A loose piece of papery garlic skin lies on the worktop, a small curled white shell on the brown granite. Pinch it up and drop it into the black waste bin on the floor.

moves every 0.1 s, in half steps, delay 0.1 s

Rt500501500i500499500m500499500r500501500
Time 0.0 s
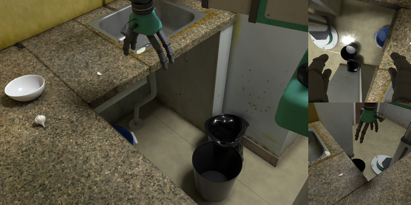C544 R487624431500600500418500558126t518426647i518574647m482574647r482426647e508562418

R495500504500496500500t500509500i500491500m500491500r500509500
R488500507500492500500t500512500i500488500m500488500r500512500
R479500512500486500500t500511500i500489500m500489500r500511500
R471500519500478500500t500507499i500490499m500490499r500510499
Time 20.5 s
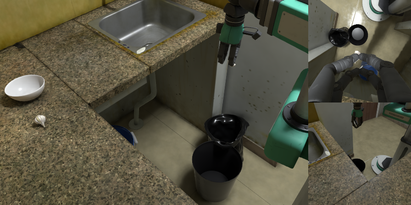C544 R555652456497600500454498411000t518492647i518506647m482506647r482494647e570591435

R500536500e500536500
R500540500e500540500
R500546500e500542500
R500552500e498542501
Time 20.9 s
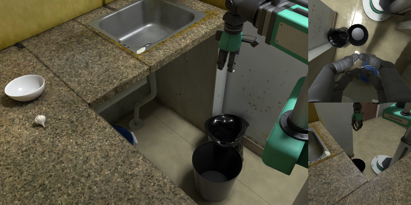C544 R555661456497600500454498411000t518492647i518506647m482506647r482494647e570601435

R500556500e498544501
R500556500e498544501
R500556500e500544500
R500556500e500544500
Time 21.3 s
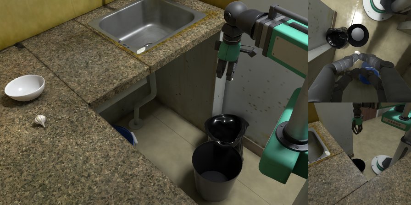C544 R555670456497600500454498411000t518492647i518506647m482506647r482494647e570608435

R500556500e500542500
R500558500e500544500
R500556500e500542500
R500556500e500542500
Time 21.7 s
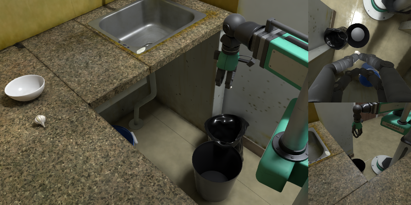C544 R555680456497600500454498411000t518492647i518506647m482506647r482494647e570618434

R500558500e500544500
R500558500e500544500
R500558500e500544500
R500556500e500544500
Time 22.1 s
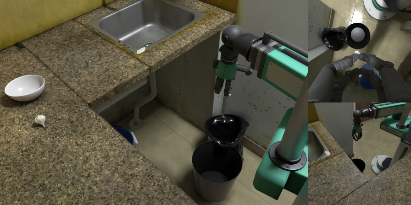C544 R555691456497600500454498411000t518492647i518506647m482506647r482494647e570631434

R500556500e500544500
R500556500e500542500
R500558500e500544500
R500558500e500544500
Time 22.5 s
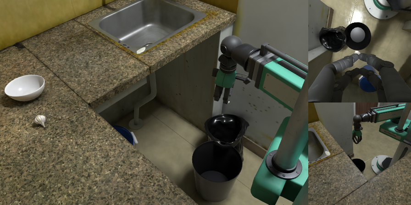C544 R555701456497600500454498411000t518492647i518506647m482506647r482494647e570641434

R500556500e500544500
R500556500e500544500
R500556500e500542500
R500556500e500544500
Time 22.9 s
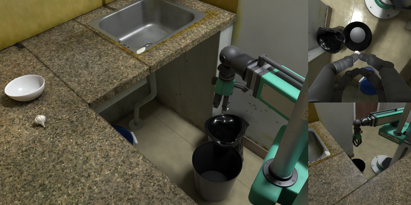C544 R555710456497600500454498411000t518492647i518506647m482506647r482494647e570648434

R500558500e500544500
R500558500e500544500
R500556500e500544500
R500556500e500542500
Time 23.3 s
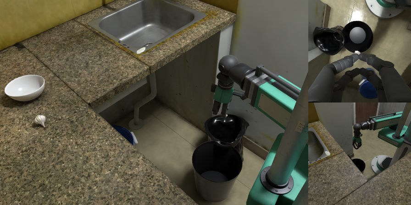C544 R555720456497600500454498411000t518492647i518506647m482506647r482494647e570658434

R500556500e500544500
R500556500e500544500
R500556500e500544500
R500556500e500544500
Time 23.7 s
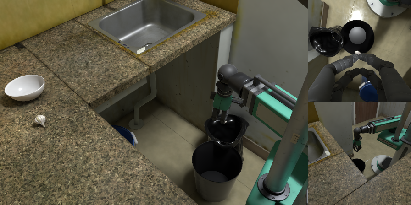C544 R555730456497600500454498411000t518492647i518506647m482506647r482494647e570668434

R500556500e500544500
R500556500e500542500
R500554500e500544500
R500550500e500542500
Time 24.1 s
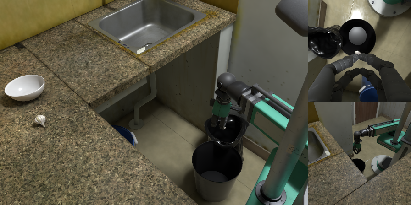C544 R555740456497600500454498411000t518492647i518506647m482506647r482494647e570678434

R500542500e500542500
R500532500e500532500
R500520500e500520500
R500512500e500512500
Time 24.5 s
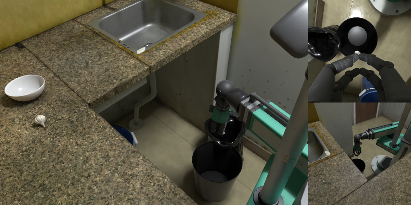C544 R555749456497600500454498411000t518492647i518506647m482506647r482494647e570688434

R500506500e500506500
hold
hold
R500502500
R500506500
